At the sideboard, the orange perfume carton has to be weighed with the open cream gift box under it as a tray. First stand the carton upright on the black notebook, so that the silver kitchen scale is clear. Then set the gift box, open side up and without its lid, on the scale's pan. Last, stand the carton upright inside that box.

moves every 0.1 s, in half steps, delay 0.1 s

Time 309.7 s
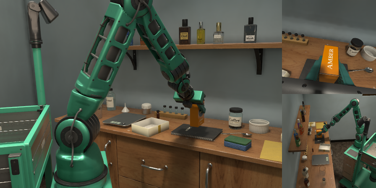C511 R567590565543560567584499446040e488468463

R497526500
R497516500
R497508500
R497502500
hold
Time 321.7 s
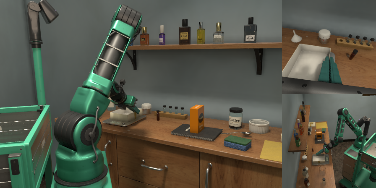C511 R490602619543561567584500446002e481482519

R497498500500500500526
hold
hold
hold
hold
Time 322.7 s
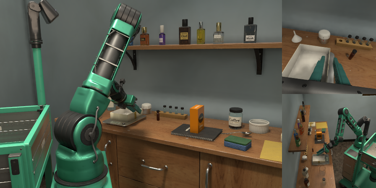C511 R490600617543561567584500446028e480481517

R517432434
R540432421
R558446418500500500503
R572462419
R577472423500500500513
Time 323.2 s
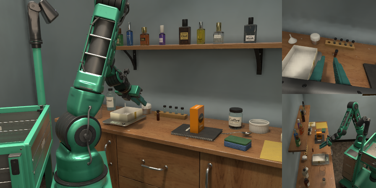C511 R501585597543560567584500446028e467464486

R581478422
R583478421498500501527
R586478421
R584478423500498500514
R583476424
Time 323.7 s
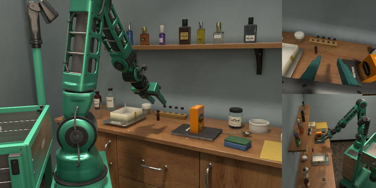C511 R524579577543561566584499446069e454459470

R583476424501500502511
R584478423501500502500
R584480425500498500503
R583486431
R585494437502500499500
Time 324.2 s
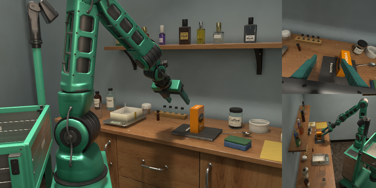C511 R544575559543561567585499447083e453459467

R571506458e609520461
R549516485
R524514499
hold
hold
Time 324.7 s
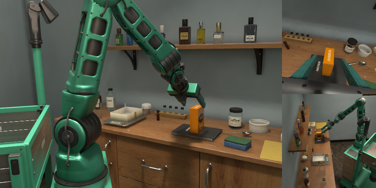C511 R558578552543560567585500447083e468461461

hold
hold
hold
R499496498
R498494497
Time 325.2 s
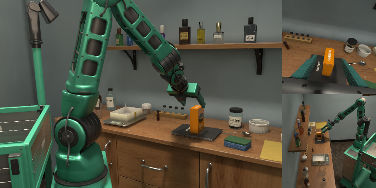C511 R558578552543560567584500447083e468461461

hold
R499496498
hold
hold
R503514510
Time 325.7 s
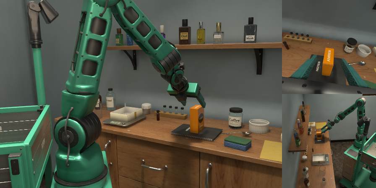C511 R558577552543560567584500446083e467461461

R513532523
R524552537
R526558543501498502479
R522554539
R515540526500500500471
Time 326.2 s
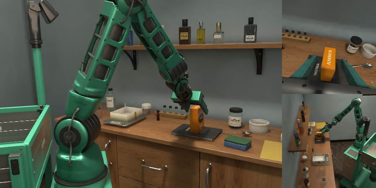C511 R564590561542560568585501447082e489469461

R510526520
R508518514499502498497
R505510509
R502506506500500500500
R500502503
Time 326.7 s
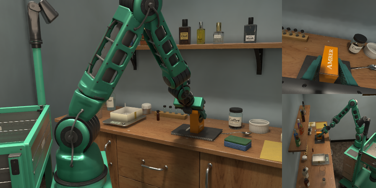C511 R566596565543561567585500447051e496472462

hold
R497496500
R497496500500500500486
hold
hold
hold
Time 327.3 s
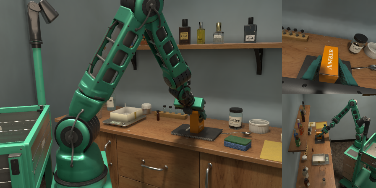C511 R566596565542561567585500447043e496473463

hold
hold
R497488500500500500496
R497472500
R489450506
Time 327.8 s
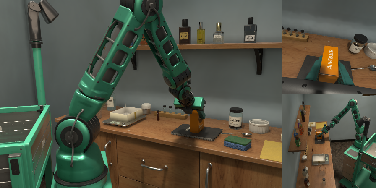C511 R566595565542561567585500447040e496472463

R480434513
R467438520
R464456522
R471478518
R483488511
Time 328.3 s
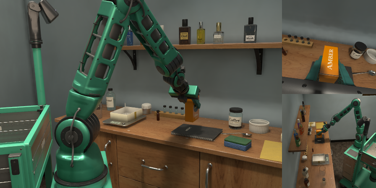C511 R560582570542561567585500447040e481465465

hold
hold
hold
R479490511
R457484526
R431480545
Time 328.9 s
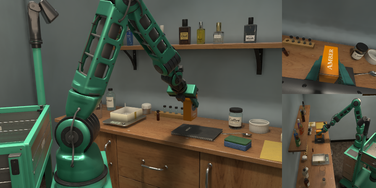C511 R557581572542561568585500447040e478464467

R419480555
R406482562
R410486560
R406490562
R406492562
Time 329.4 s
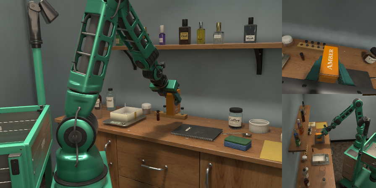C511 R536578586542561567585500447040e468462474

R405494563502500499500e529512538
R406496565
R406496562
R405496563
R403496564
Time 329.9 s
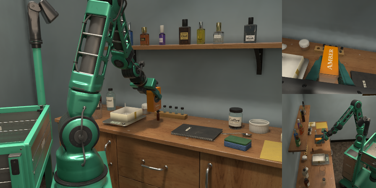C511 R514577601543560568585500447040e468463481

R408498564
R406498565
R408500564
R411504558
R421508551
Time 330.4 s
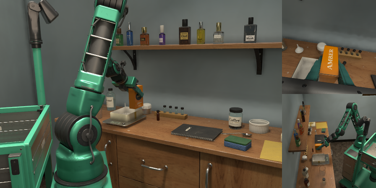C511 R490577618543560568585500447040e469468498

R445526537
R469546522e530542565
R486556508
R493554500
R496542498
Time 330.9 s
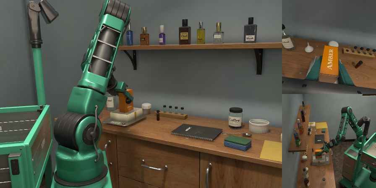C511 R478588626543560568585500447040e471477517

R499530498
R497516500
R497512500
R497504500
hold
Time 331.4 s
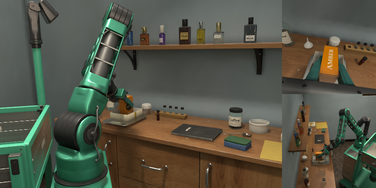C511 R478594626543560568585500447040e472480521

hold
R497498500500500500500
hold
hold
hold
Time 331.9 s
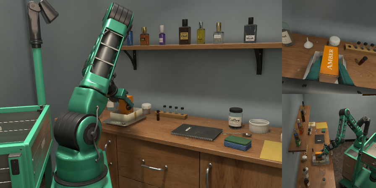C511 R478594627542560568585500447040e472480521

R497498500500500500536
hold
hold
hold
hold
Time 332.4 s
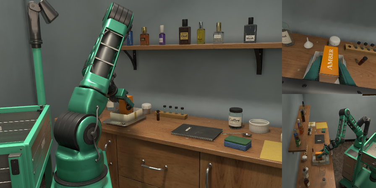C511 R478594627542560568585500447074e472480520

hold
R496494495
R492482486502502499500
R483462475500502497511
R476442463499500498500
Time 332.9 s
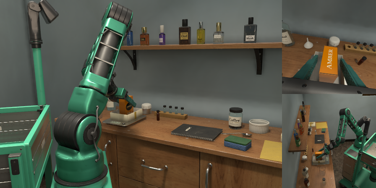C511 R477592625543560568584501446076e471479519

R476426453500500500535
R478420449
R480422445500500500531
R488424441
R493436445
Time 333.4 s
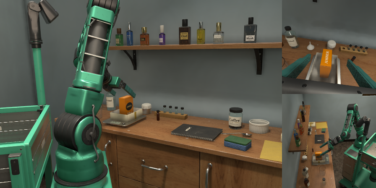C511 R472574613543559568584500446128e460466498

R495452454
R497470470
R499486486
hold
hold
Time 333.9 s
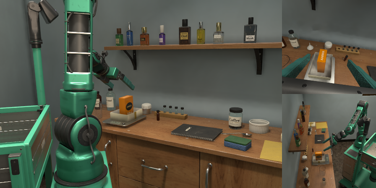C511 R472563603543560568584500446128e445459477

hold
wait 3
R498500501
hold
hold
hold
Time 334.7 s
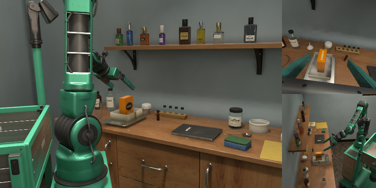C511 R472563603543560568584500446128e446460478

hold
hold
hold
hold
hold
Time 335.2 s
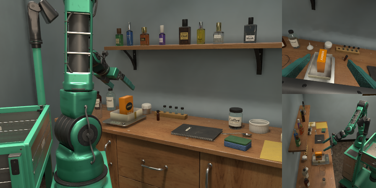C511 R472563603543560568584500446128e446460478

hold
hold
hold
hold
hold
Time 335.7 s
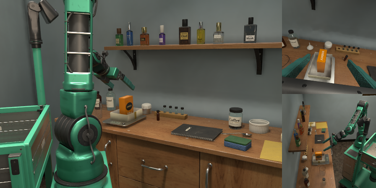C511 R472563603543560568584500446128e446460478

done
